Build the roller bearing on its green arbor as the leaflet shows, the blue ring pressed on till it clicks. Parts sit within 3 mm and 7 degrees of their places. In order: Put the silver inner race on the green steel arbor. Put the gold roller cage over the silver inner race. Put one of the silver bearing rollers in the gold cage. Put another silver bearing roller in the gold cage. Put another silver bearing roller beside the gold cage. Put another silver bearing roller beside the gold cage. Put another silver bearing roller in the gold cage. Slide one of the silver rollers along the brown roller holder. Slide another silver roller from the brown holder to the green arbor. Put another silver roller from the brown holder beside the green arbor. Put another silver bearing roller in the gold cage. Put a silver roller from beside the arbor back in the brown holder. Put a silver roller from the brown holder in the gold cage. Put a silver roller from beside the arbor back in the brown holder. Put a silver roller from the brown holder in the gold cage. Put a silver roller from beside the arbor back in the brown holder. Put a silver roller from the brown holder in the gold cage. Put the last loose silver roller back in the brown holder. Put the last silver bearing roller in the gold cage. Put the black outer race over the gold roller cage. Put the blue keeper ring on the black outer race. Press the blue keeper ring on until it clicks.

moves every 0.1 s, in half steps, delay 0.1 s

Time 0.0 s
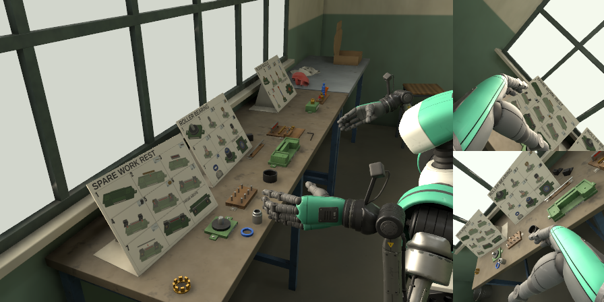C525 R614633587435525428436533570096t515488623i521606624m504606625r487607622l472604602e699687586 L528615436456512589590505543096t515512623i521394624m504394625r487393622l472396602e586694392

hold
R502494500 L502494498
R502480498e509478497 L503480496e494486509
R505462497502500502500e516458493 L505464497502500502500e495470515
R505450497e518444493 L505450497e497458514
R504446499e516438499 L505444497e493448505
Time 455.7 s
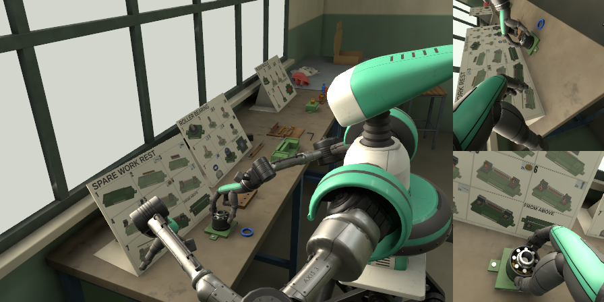C525 R487685516474593475424497565052t515513624i523580625m506579625r490543556l478542551e586652565 L448661444460591513457495410096t515512623i521396625m504394625r488393622l473397603e508626354

Rt500508500i500496500m500497500 L524508525499502496500t500489501i500507501m500507500r500507500l500506503
R500486500t500499500i500501500m499500500 L542514546497504493500t500485501i500511500m500512500r500512500l500510505
R500468500t500499500i500501500m500501500 L556520561494506489500t500487500m500512500r500511500l500511504
R500444502502500500500t500499500i500502500m500502500e484478507 L566522573494508487500t500488500i500504498m500512500r500511500l500511502
R504434509t501498500i500502500m500502500e486470512 L570524576494508487500t500494500i500506499m500512500r500512500l500507501
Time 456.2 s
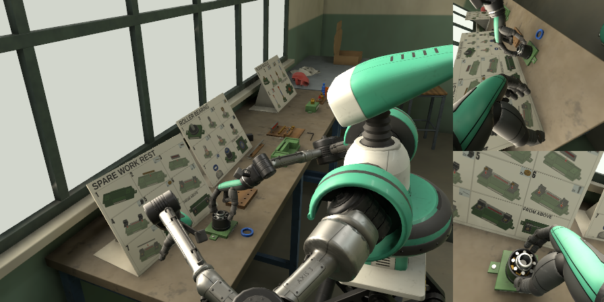C525 R487680516474593475425496566055t515511624i524582625m506580625r490543556l478542551e586651565 L458664454467594512453495412072t515495624i521409626m504407625r488406622l473411609e505630358

R512444537508502499500t500495500i500506500m500506500r500499502l500499501 L570524576494508487500t500497500i500501500m500502500r500506500l499500500
R520462569514502501500t500494500i500506500m500507500r500498506l501498505 L570524576494508487500t500493500i500503500m500499500r500504500l500499500
R527476588518502501500m501506500r500499504l500499504 L572522576494508487500t500498500i500503500m500503500l500501500
R531482595520504502500t500498500r500497504l501498503 L572524576494510487500t500499500i500505500r500503500e476526565
R531486595520504502500r500498504l501499504 L570524576494510487500i500505500m500505500e477524569
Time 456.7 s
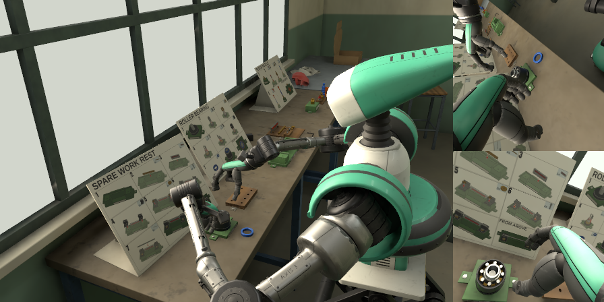C525 R492669534472595488426487566069t515505625i524589626m506589625r490541561l478540555e594642572 L479672476480598508445496416057t515487624i521415625m504416625r488416622l473416609e496640376

R529486595520504502500 L570524576494508487500t500497500i500501500m500499500e481524572
R529486595520502502500l500501503 L570526576494508487500t500492500i500503500m500500499
R529484597522502502500r500500502l500500501 L569524578494508487500t500501500i500502500m500501500
R529486597520504502500l500500501 L569524578494508487500
R529486595520504502500r500501501 L568524575494508487500
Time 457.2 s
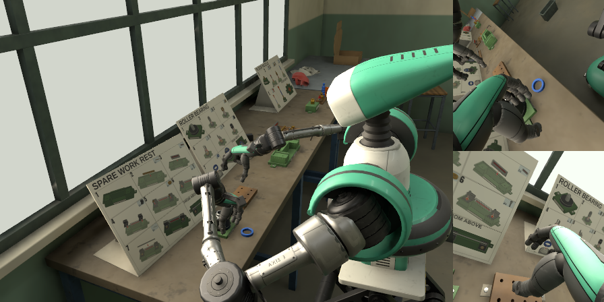C525 R500665560471595506428474564069t515504624i524589626m507589625r490539565l479539559e611632576 L498678497493600503438498421052t515486624i520419625m504418625r488418622l473416609e493646397

R529486597520504502500 L561530566496506489500
R529486595522504502500 L550536552497506491500
R528486591520504504500 L529540532
R525486584518502503500 L514536513500502498500
R519488564514502501500 L504522503
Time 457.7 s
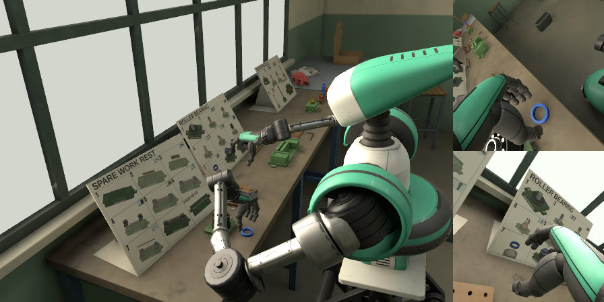C525 R507662584469592523431462561069t515504624i524589626m507589625r490540566l479539559e622624576 L509687508500600500435499424054t515488624i520419625m504418625r488418622l473416609e495651409

R513494541510502500500
R507498520
hold
hold
hold
L500510498t500498500i500501500r500503500l500503500
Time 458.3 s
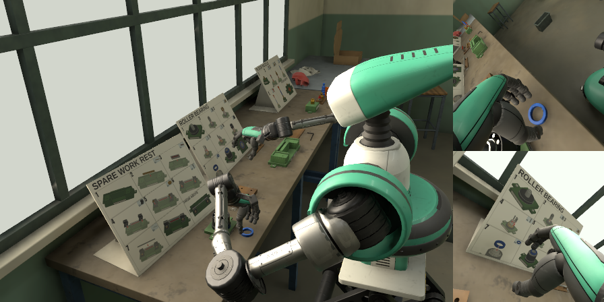C525 R509661592469591528431458559069t515504624i524589626m507589625r490540566l479539559e626620576 L509689508500600500435500424054t515488624i520419625m504418625r488418622l473416609e495652409

L501522496t500494500i500503500m500502500
L501526496t500499500i500501500m500501500
L500520498t500495500i500503500m500502500
L500512500t500501500i501500500
hold
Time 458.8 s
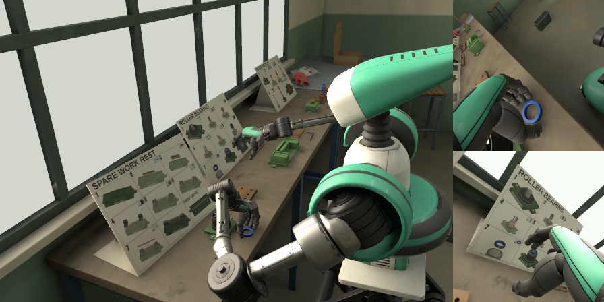C525 R509660591469591528431458559069t515504624i524589626m507589625r490540566l479539559e626620576 L509693508500600500435500424047t515483624i521422625m504420625r488421622l473419609e496654408

Lm500501500
hold
Lt500497500i500503500m500503500r500503500l500502500
Lt500495500i500505500m500505500r500505500l500504500
Lt500495500m500505500r500505500l500504500
Lt500496500i500505500m500505500r500505500l500504500
Lt500496500i500505500m500505500r500505500l500504500
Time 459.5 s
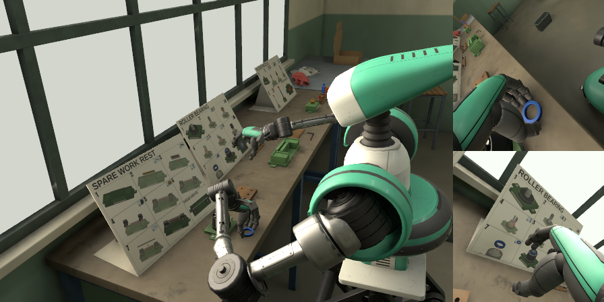C525 R509661591469591528431458559069t515504624i524589626m507589625r490540566l479539559e626620576 L509693508500600501435500424040t515480624i521424625m504426625r488426622l472423609e496654408

Lt500499500i500505500m500502500r500505500l500504500
Lt500501500i500505500m500499500r500505500l500504500
Lt500498500i500501500m500501500l500504500
Lt500492498i500503499m500502499l500503500
Lt500490498m500503499
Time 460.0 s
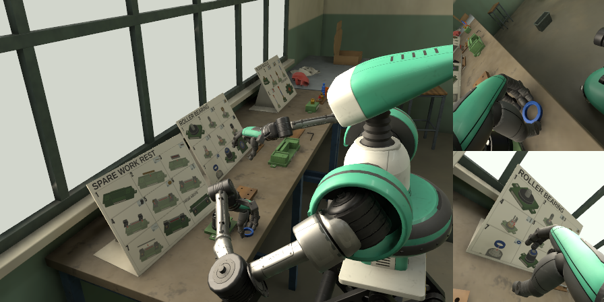C525 R509661591469591528431458559069t515504624i524589626m507589625r490540566l479539559e626620576 L509693508500600501435501424038t515479625i521427625m504427625r488433622l472430609e496654408

Li500504499l500501500
Lt500494499m500504499
Li500505499
L500498500
L498490500
L500476500
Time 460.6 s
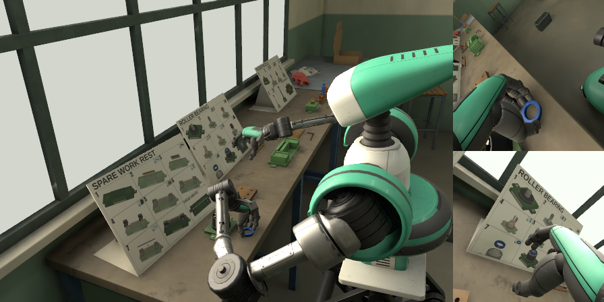C525 R509661591469591528431458559069t515504624i524589626m507589625r490540566l479539559e626620576 L509693508500600500435500424036t515479624i521427625m504427625r488433622l472431609e496654408

L500462500t500495500i499503500m500503500
L498448502500498500500
L489438504500494500500t501495499m500502500e484472507
L467436514500484500500t501494499i500502500e484468511
L445442524500472500500e485468516
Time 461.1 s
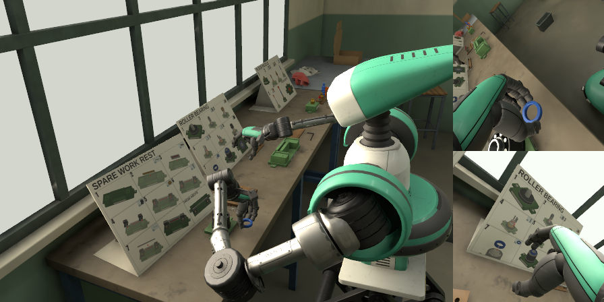C525 R509660591469591528431458559069t515504624i524589626m507589625r490540566l479539559e626620576 L508683508500600500436500423037t515479625i521427625m504427626r488433622l472431609e494650409

L431450530500460500500
L431458530500454500500
L445470524500450500500
L463482516500448500500t500494499i500504499m500503499
L479492506502446502500t500493499i500505499m500504499l500501500
